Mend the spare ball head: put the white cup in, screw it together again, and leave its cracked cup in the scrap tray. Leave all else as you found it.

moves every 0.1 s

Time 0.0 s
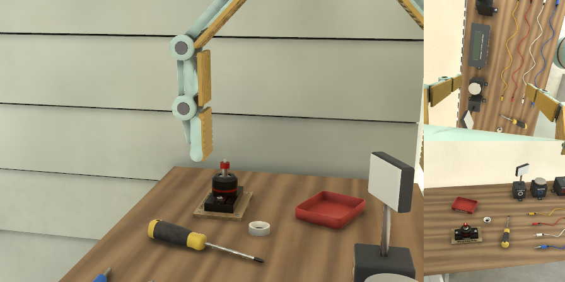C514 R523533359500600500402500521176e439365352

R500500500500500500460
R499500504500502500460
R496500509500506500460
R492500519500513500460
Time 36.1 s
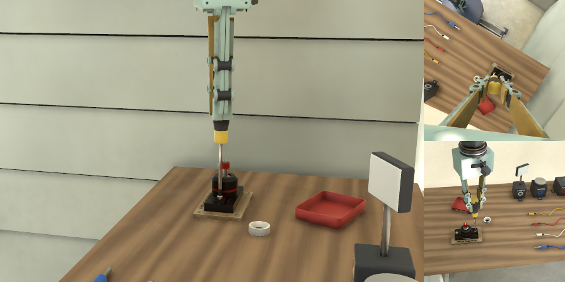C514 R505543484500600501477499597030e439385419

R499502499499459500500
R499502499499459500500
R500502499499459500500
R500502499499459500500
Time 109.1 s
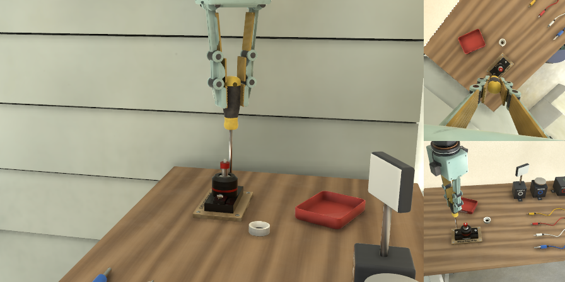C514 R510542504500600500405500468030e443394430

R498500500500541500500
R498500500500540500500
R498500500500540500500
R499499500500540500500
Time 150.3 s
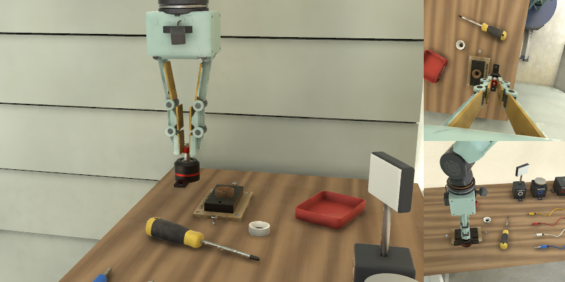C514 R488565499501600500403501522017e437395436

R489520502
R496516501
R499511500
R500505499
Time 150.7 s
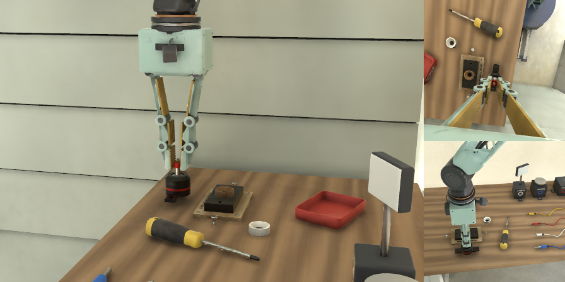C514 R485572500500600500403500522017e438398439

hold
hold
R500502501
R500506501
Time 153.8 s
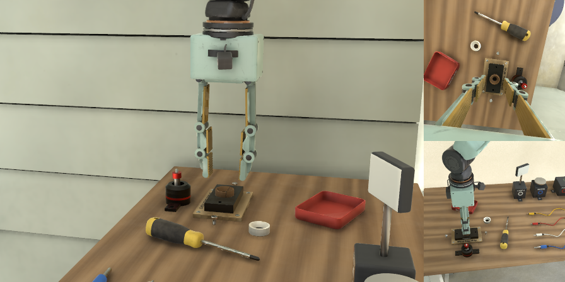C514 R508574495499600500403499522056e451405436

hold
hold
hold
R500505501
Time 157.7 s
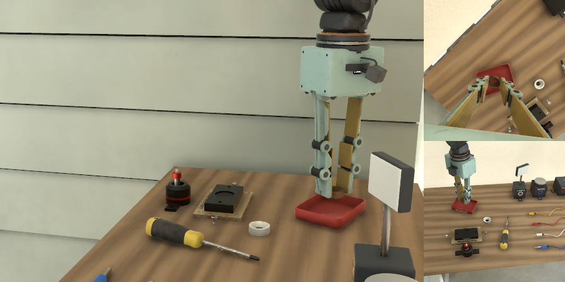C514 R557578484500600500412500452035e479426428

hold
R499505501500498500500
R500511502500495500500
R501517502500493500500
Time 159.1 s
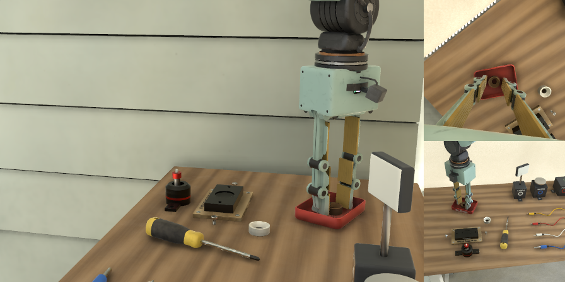C514 R557587485500600500417500444048e481431430

R500495500
R499489500
R496482498
R491479494500501500508
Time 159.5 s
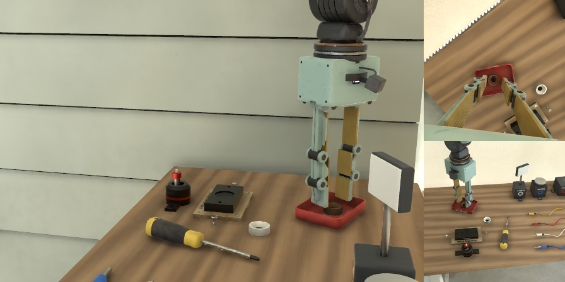C514 R556582485500600500417500444048e479428429

R481478488500502500500
R471481483500503500500
R462489478500504501500
R456496473499504501500
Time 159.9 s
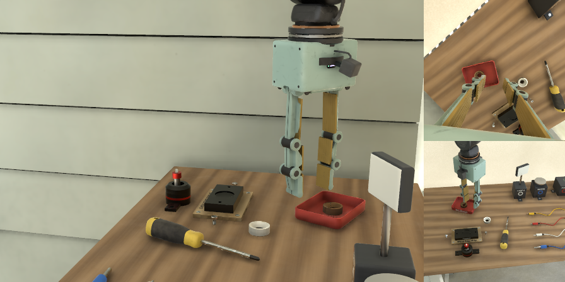C514 R542575476501600501415502448056e471414424

R453500471499504501500
R454501473499505502500
R463503477499504502500
R472505482498503502500
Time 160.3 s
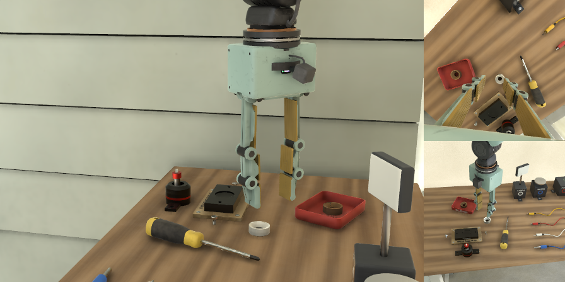C514 R525576466502600501412503453056e463402419

R483505489
R492505495
hold
hold
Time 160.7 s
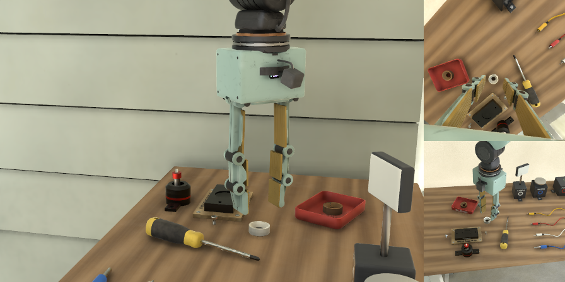C514 R521577464501600500411501454056e461401419

hold
R500501500
hold
hold
R501506501
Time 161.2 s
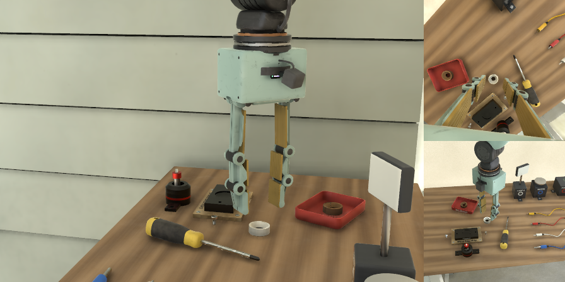C514 R521578464500600500411500454056e462401419

R501513502
R501520503
R501522502
R501517501
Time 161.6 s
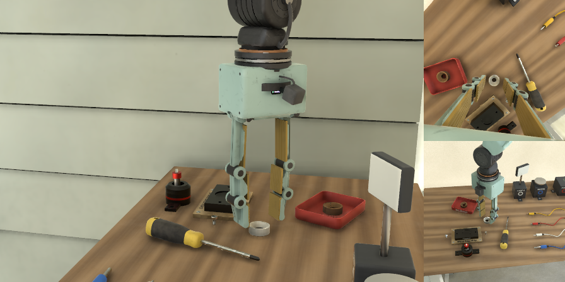C514 R522585464500600499411500454056e465406422

R500511500
R500503500
R500501500
hold
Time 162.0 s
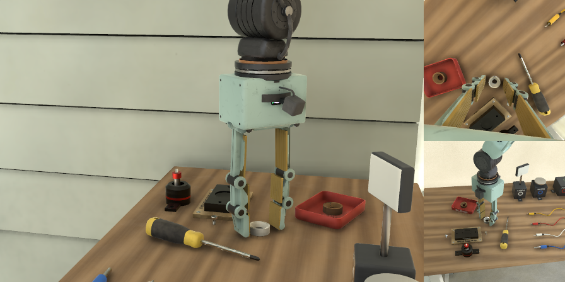C514 R522588464500600500411500454056e466408423

R500500500500501500476
R500500500
hold
hold
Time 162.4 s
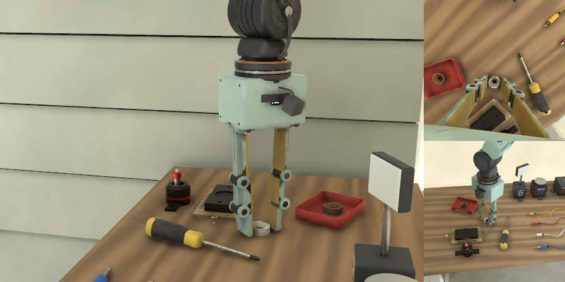C514 R522588464500600500411500455036e466408423

hold
hold
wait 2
R500496500
R500490500
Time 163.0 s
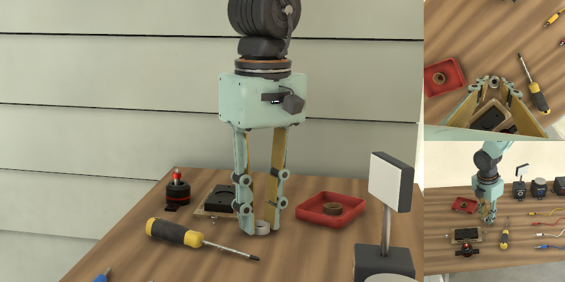C514 R522587465500600499411500455035e466407423

R499482503500501500500
R497477507500503500500
R492477517500508501500
R488480527500513501500
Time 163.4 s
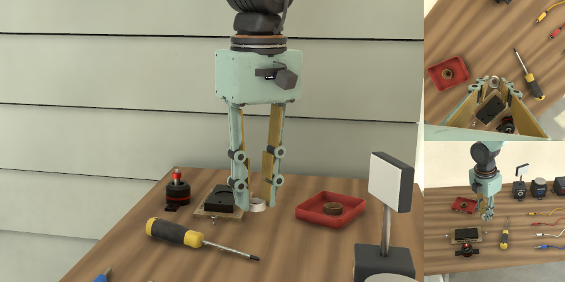C514 R519577470500600500407500463035e461402422

R483487538500518500500
R480495544500523500500
R480502544500525500500
R482505539500524500500
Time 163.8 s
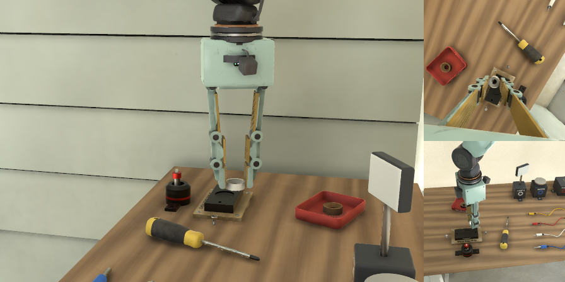C514 R512575485500600499400500491035e454404431

R487506530501522500500
R491508520501519501500
R496509509502513501500
R499506503502508500500
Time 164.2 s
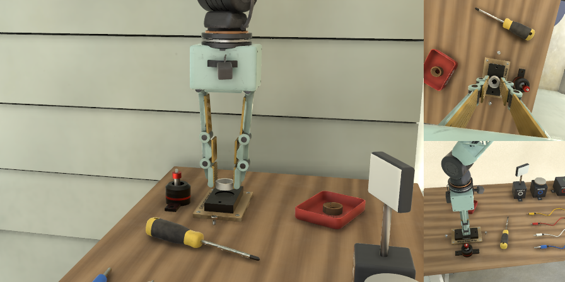C514 R508579495500600499402500521035e452407438

R500502499
R500501499501501500500
hold
hold
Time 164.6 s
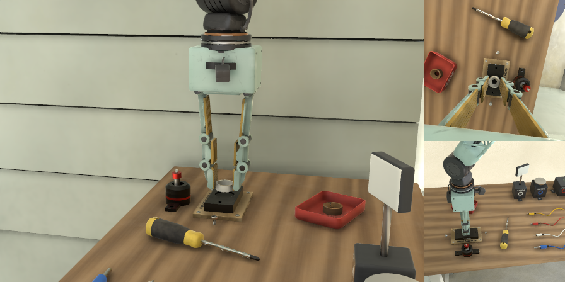C514 R508579495500600500403500523035e453407437

R500502501
R500505501
R500507500
R500507500
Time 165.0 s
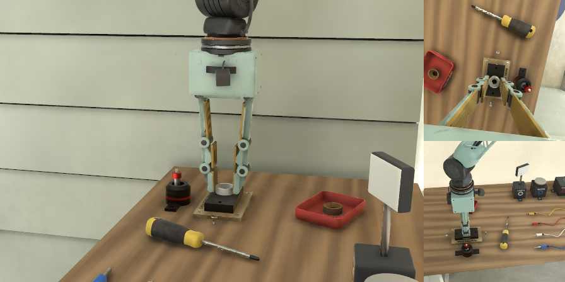C514 R508581495500600500403500523035e453408438

R500506500
R500504500500500500517
hold
hold
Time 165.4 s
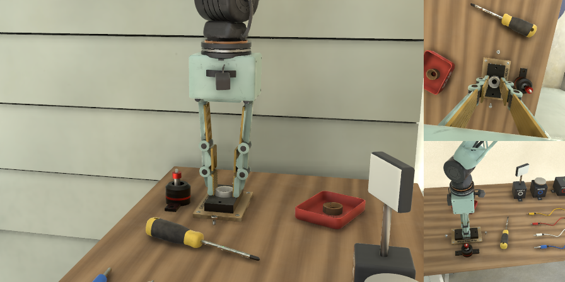C514 R508583495500600500403500523035e454409439

hold
hold
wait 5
R500496500
R499491500
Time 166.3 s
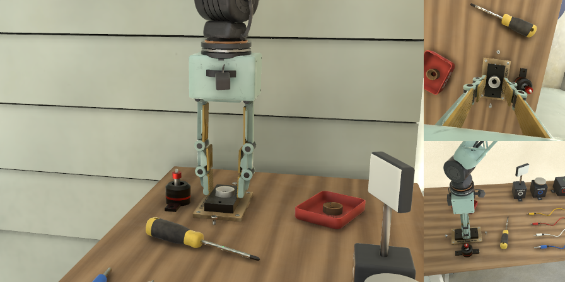C514 R508583495500600500403500523052e454409438

R497483501
R493476502500500500504
R484472504
R474474506
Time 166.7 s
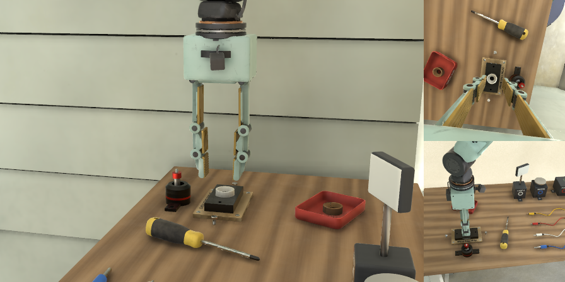C514 R505574495500600500403500523052e449403436

R466482508
R464491508
R468497507
R476501505
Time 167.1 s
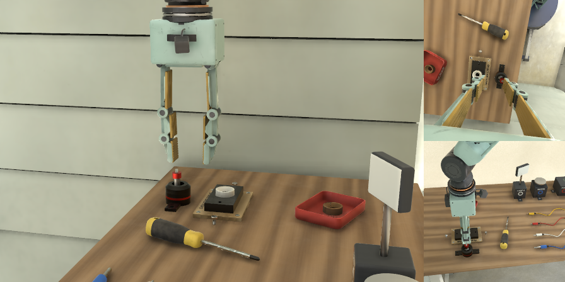C514 R490568499501600500403501523056e438396437

R485502503
R492502502
R497501501
hold
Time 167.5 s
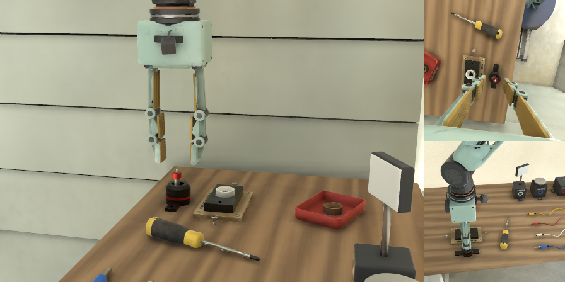C514 R485568500501600500403501523056e436396438

R500500500
hold
hold
hold
R500504501
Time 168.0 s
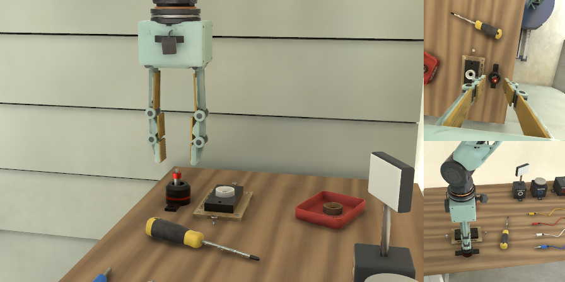C514 R485568500500600500403500523056e437396438

R500510502500499500500
R500516502
R500518501
R500516501
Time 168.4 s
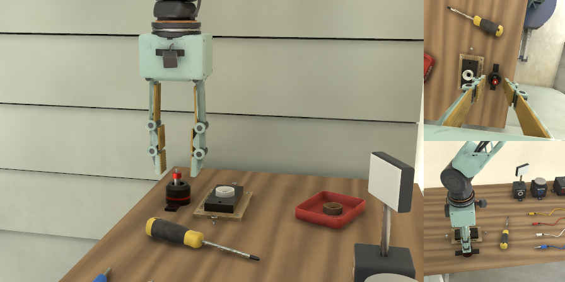C514 R485574500500600500402500522056e439400441

R500511501
R500505500
R500502499
hold
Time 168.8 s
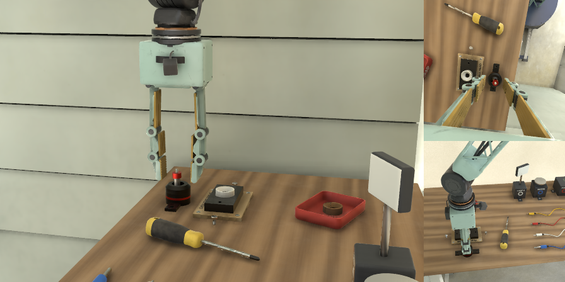C514 R485577501500600500402500522056e440401442

hold
R500500500500500500460
R500500500500500500460
R500500500500500500460
R500500500500500500463
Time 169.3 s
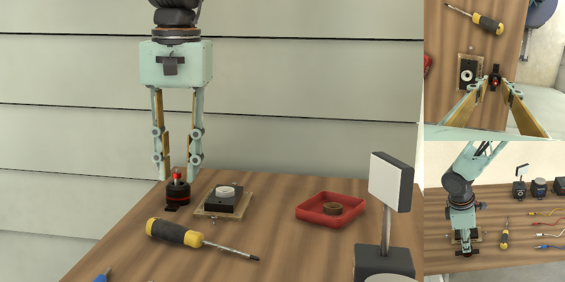C514 R485577501500600500402500522033e440401442

hold
hold
hold
hold
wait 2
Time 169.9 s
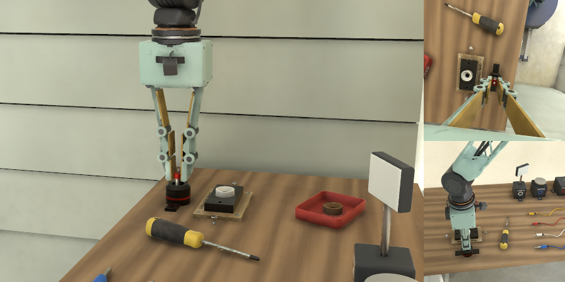C514 R485577501500600500402500522016e440401442

R500497500
R500494500
R500486500
R501479500
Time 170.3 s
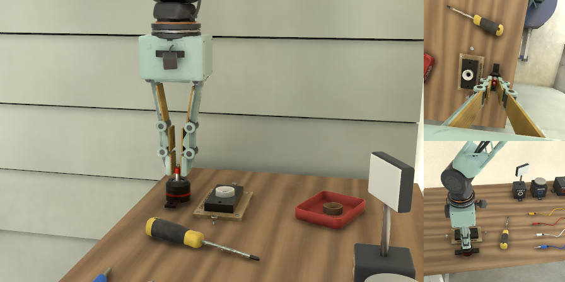C514 R485575501500600500402500522016e439400441

R505474499
R512474497
R523480494
R532487492
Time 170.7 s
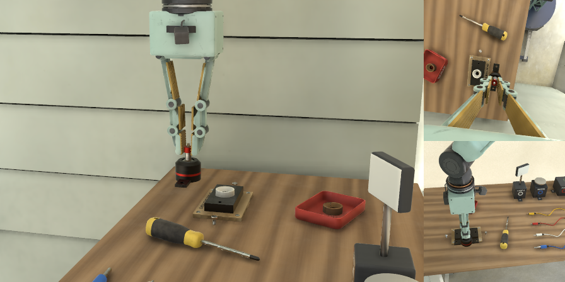C514 R492564499500600500402500522016e438395435

R537497491
R536502491500500500500
R529505493
R520507495
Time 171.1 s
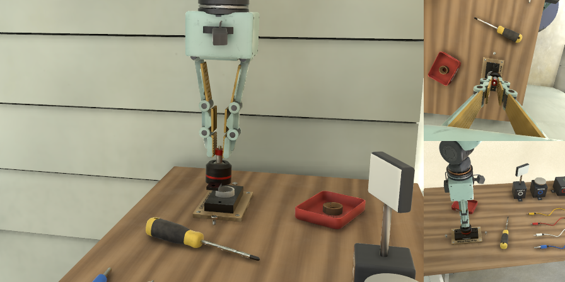C514 R506565495498600500402498522016e447399433

R509507497
R503505499
hold
hold
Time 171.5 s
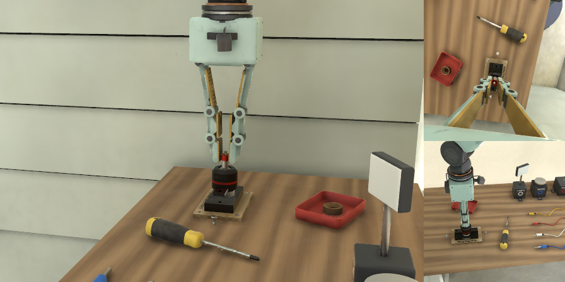C514 R508567495500600500402500522016e449401433

hold
R500500500
hold
R500502500
R500504500
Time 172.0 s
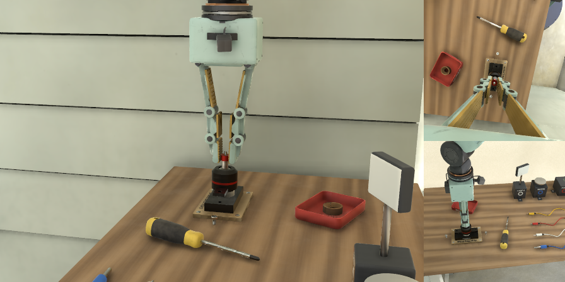C514 R508567495500600500402500522016e449401433

R500506500
R500507500
R500506500
R500505500500501500533
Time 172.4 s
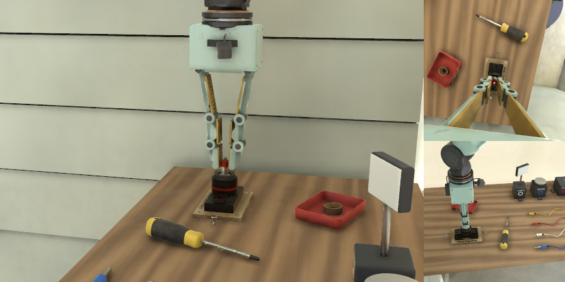C514 R508570495500600500402500522016e450403434

R500502500
hold
hold
hold
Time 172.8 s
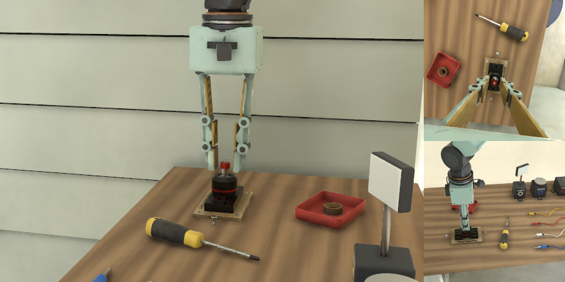C514 R508571495500600500403500523034e450403435

hold
hold
hold
R502501507
R504502517
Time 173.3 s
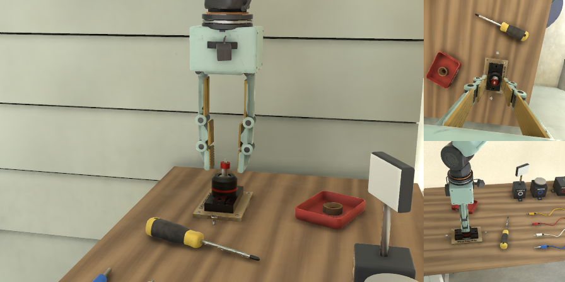C514 R508571495500600500403500523050e450403435

R507504531
R509505540
R510509541
R509513536501499499482
